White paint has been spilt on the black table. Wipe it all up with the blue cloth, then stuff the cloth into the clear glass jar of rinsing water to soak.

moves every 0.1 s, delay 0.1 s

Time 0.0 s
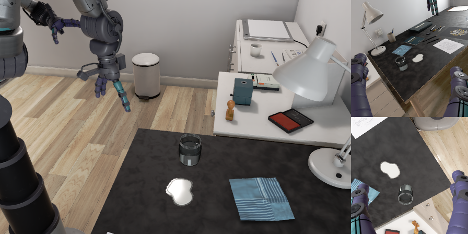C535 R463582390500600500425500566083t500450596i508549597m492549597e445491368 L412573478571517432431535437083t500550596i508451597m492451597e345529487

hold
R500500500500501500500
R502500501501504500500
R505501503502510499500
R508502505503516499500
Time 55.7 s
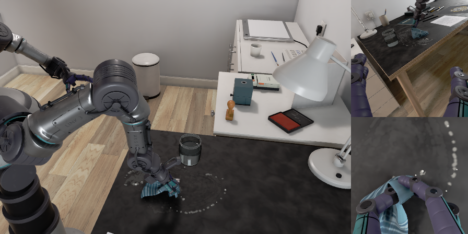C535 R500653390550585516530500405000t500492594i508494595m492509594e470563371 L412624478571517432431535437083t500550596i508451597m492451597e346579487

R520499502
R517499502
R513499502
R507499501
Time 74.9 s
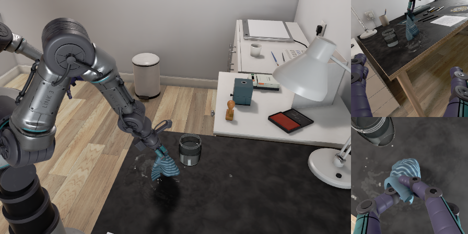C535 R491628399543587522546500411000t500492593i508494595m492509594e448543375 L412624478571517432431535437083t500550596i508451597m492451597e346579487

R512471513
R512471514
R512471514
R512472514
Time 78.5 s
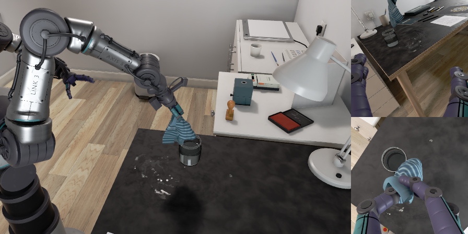C535 R501606410544587523546500411000t500492593i508494595m492509594e436541387 L412624478571517432431535437083t500550596i508451597m492451597e346579487

hold
hold
hold
hold
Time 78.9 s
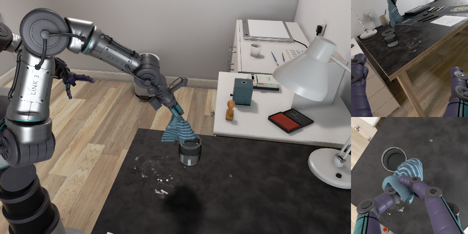C535 R501606410544587523546500411000t500492593i508494595m492509594e436541387 L412624478571517432431535437083t500550596i508451597m492451597e346579487

hold
hold
hold
hold
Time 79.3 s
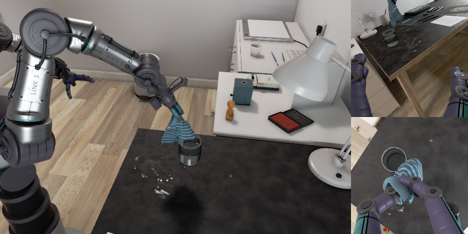C535 R501606410544587523546500411000t500492593i508494595m492509594e436541387 L412624478571517432431535437083t500550596i508451597m492451597e346579487

hold
hold
hold
hold
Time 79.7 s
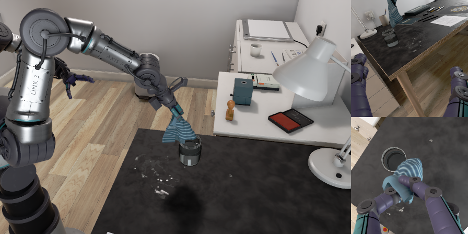C535 R501606410544587523546500411000t500492593i508494595m492509594e436541387 L412624478571517432431535437083t500550596i508451597m492451597e346579487

R503499503499499501500
R508499508498497503500
R513499514497496505500
R516500517497495507500
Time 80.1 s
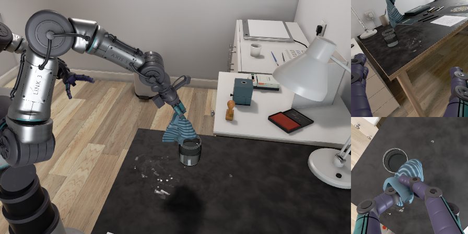C535 R504606414540589522550499413000t500492593i508494595m492509594e439543390 L412624478571517432431535437083t500550596i508451597m492451597e346579487

R515506517497494507500
R511513514497495505500
R501518510
R491520506
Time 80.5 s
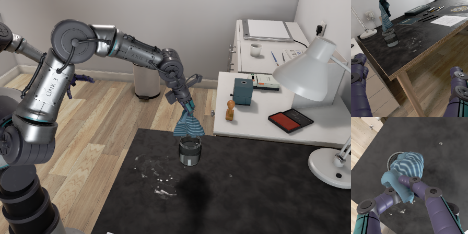C535 R508611420531593521555500416000t500492593i508494595m492509594e446549394 L412624478571517432431535437083t500550596i508451597m492451597e346579487

R482518505500500500500
R479514507
R480511517
R484510527
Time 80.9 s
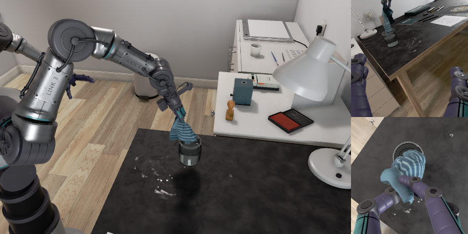C535 R500617424532593521555500416000t500492593i508494595m492509594e442549397 L412624478571517432431535437083t500550596i508451597m492451597e346579487

R495510535
R507510537
R522508531
R534505520
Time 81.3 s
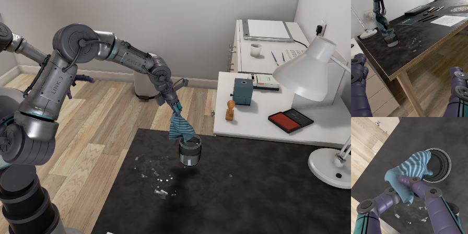C535 R502622438531593521555500416000t500492593i508494595m492509594e445558407 L412624478571517432431535437083t500550596i508451597m492451597e346579487

R541504505
R541503492
R536503478
R527503467
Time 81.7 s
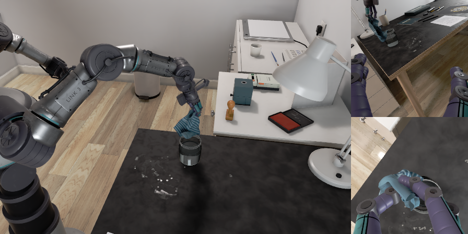C535 R520624434531593521555500416000t500492593i508494595m492509594e457567404 L412624478571517432431535437083t500550596i508451597m492451597e346579487

R513503460
R499503457
R484504461
R472504468
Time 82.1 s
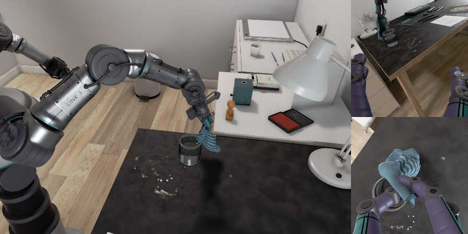C535 R518625417531593521555500416000t500492593i508494595m492509594e459560395 L412624478571517432431535437083t500550596i508451597m492451597e346579487

R462503480
R457503493
R457504508
R462504521
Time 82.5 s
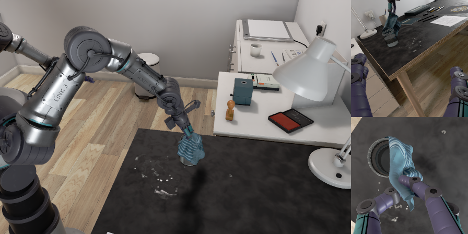C535 R501627417532592521555500416000t500492593i508494595m492509594e450550392 L412624478571517432431535437083t500550596i508451597m492451597e346579487

R473504533
R486505541
R503506542
R518506538
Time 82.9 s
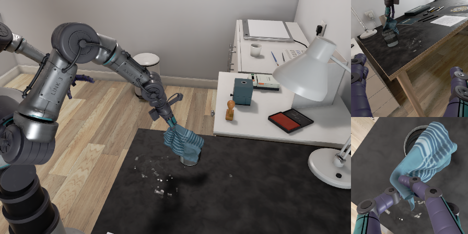C535 R497629431532593521555500416000t500492593i508494595m492509594e444554404 L412624478571517432431535437083t500550596i508451597m492451597e346579487

R530506527
R536507515
R537507500
R535506488
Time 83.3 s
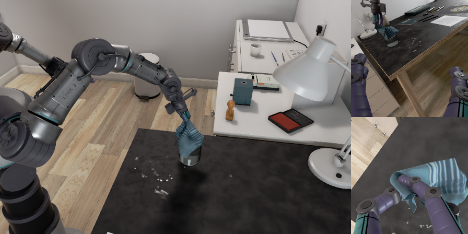C535 R510632438531593520555500416000t500492593i508494595m492509594e453566408 L412624478571517432431535437083t500550596i508451597m492451597e345579487

R527506478
R517506472
R504507470
R493507472
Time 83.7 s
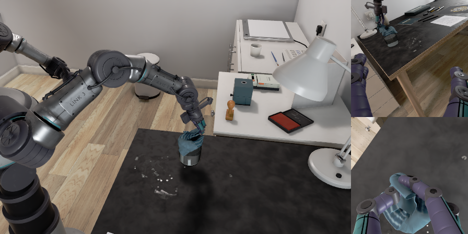C535 R518635428531593521555500416000t500492593i508494595m492509594e460567402 L412624478571517432431535437083t500550596i508451597m492451597e346579487

R485506479
R480506486
R479507495
R481507503
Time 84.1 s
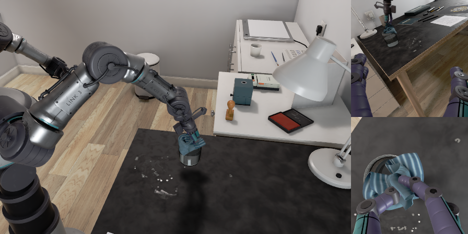C535 R511638422532593521555500416000t500492593i508494595m492509594e458561398 L412624478571517432431535437083t500550596i508451597m492451597e346579487

R487506510
R494506514
R501506512
R506505508
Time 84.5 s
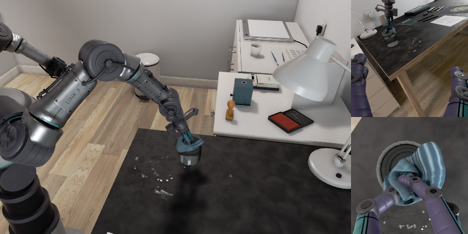C535 R508640426531593521555500416000t500492593i508494595m492509594e457563401 L412624478571517432431535437083t500550596i508451597m492451597e346579487

R506503504
hold
hold
hold
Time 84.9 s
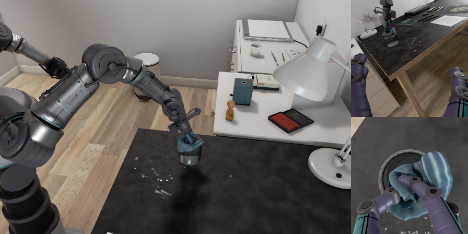C535 R509641427531593521555500416000t500492593i508494595m492509594e457565402 L412624478571517432431535437083t500550596i508451597m492451597e346579487

hold
R500495501
R500490504
R501484506
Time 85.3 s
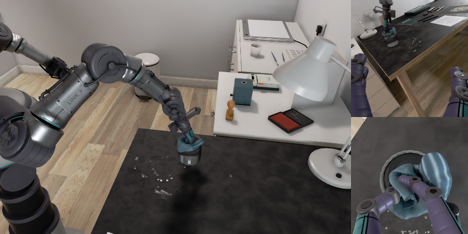C535 R509639428532593521555500416000t500492593i508494595m492509594e456564403 L412624478571517432431535437083t500550596i508451597m492451597e346579487

R501481508
R501479509
R501478510
R501479510
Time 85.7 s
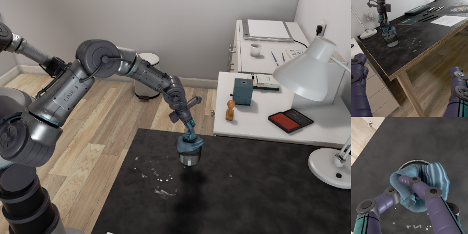C535 R510631432531593521555500416000t500492593i508494595m492509594e453562404 L412624478571517432431535437083t500550596i508451597m492451597e346579487

R501480511
R501480512
R501480512
R501481513
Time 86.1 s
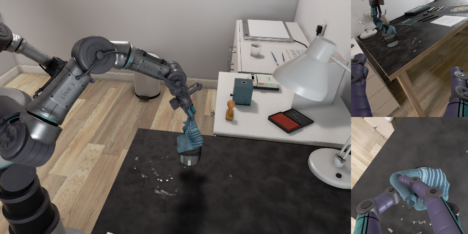C535 R510622437531593521555500416000t500492593i508494595m492509594e450561406 L412624478571517432431535437083t500550596i508451597m492451597e346579487

R501482513
R501485510
R501489507
hold
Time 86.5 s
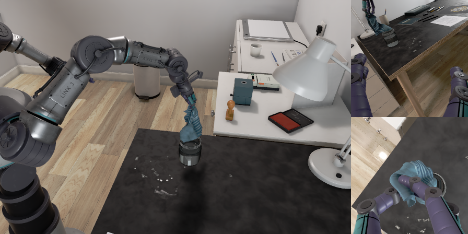C535 R511616441531593521555500416000t500492593i508494595m492509594e450562407 L412624478571517432431535437083t500550596i508451597m492451597e346579487

R500498501
hold
hold
hold
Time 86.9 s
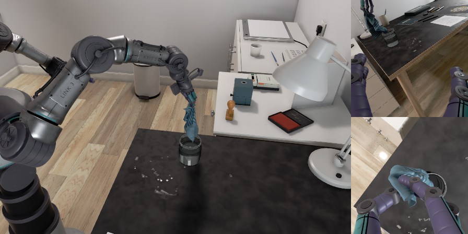C535 R511616442531593521555500416000t500492593i508494595m492509594e450562407 L412624478571517432431535437083t500550596i508451597m492451597e346579487

hold
hold
hold
hold
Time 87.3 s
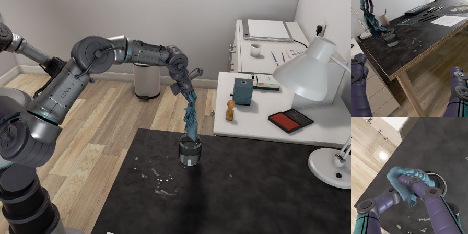C535 R511616442531593521555500416000t500492593i508494595m492509594e450562407 L412624478571517432431535437083t500550596i508451597m492451597e346579487

hold
hold
hold
R499499495
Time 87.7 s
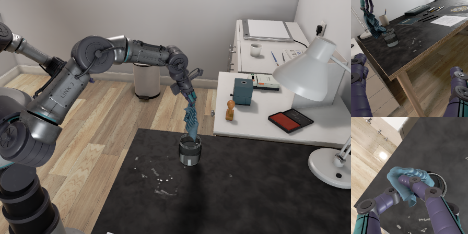C535 R511616442531593521555500416000t500492593i508494595m492509594e450562407 L412624478571517432431535437083t500550596i508451597m492451597e346579487

R498499490
R497498486
R497498484
R497498483
